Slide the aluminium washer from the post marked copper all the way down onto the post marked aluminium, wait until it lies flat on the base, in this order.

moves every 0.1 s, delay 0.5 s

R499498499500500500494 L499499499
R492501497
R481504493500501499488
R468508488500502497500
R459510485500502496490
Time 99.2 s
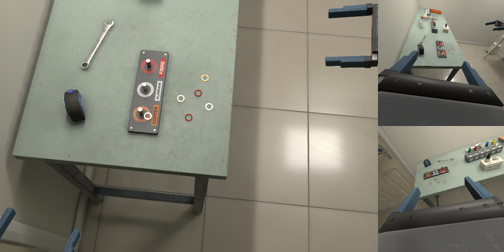C569 R570672364408534517519502598110e708657264 L436668270529530591595501469110e483687117

R453513484499502497500
R454513485499503497490
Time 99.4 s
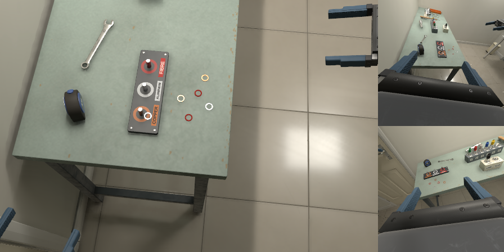C569 R570672364408534517519502598104e708657264 L436668271529530591595501469110e483687117

R453514484499503496500e466527506
R453514484500503496491 L500499498
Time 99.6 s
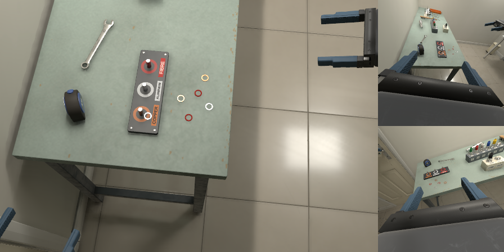C569 R565674362408535518520502598095e706658265 L436668270529530591595501470110e482687117

R452515484500503497500
R454515485500502497490
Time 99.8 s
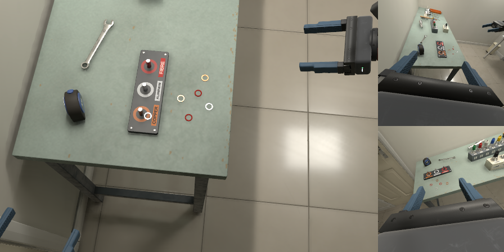C569 R555676359409538519521502598085e702660267 L436668271529530591595501470110e482687117

R454517486499502496500
R454518487499503496490
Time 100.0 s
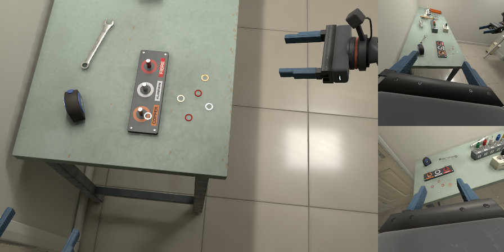C569 R545680356411540521524502597075e697664270 L436668271529530591595501469110e482687117

R455518487499503497500
R455519487500503497491
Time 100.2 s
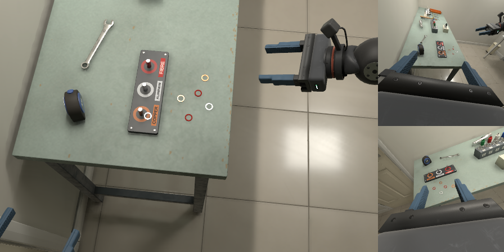C569 R535683353412542522526502597066e689670270 L436668270529530591595501469110e483687117

R455521488500503496500
R457521489499503496495
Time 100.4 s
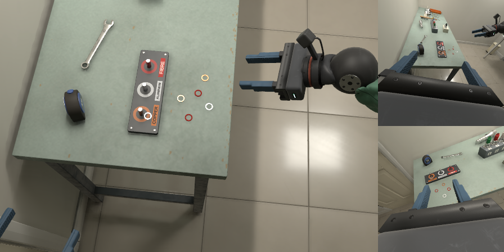C569 R528686351413543523527502596056e680676270 L436668270529530591595501470110e483687117

R457523491499503496500
R458526493500502497500
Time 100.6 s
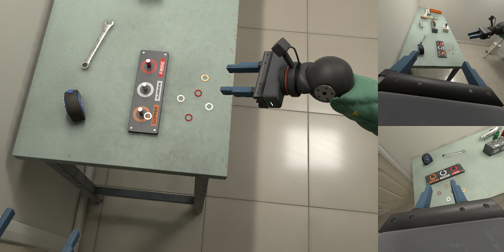C569 R515691348415547525529502596046e670682269 L436668270529530591595501470110e483687117

R460528495500502497500
R462531498499503497500
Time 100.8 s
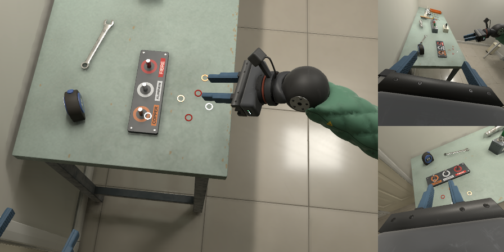C569 R508694346416548526531502595037e660688267 L436668270529530591595501470110e483687117

R470528500499503497500
R482522502500502497500
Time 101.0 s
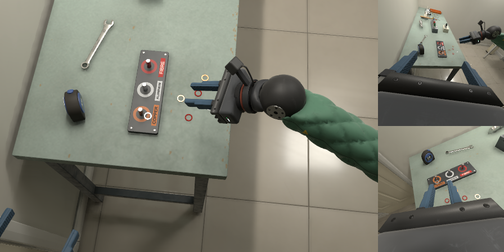C569 R496700344419551528533501594032e650692265 L436668270529530591595501470110e483687117

R492513502
R498504500
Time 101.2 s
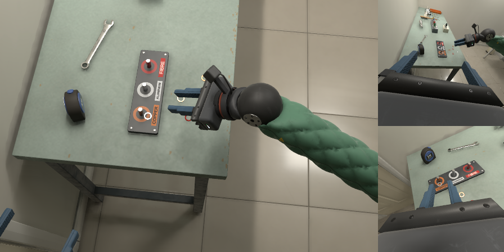C569 R489705343420553528534501594032e640695264 L436669270529530591595501470110e483687117

hold
hold
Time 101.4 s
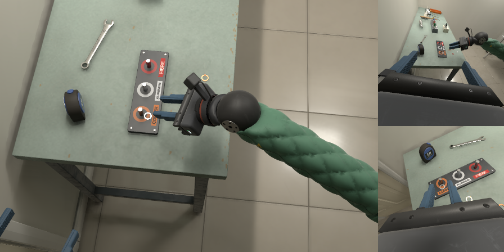C569 R478714343422555530536501593032e630698262 L436669270529530591595501470110e483687117

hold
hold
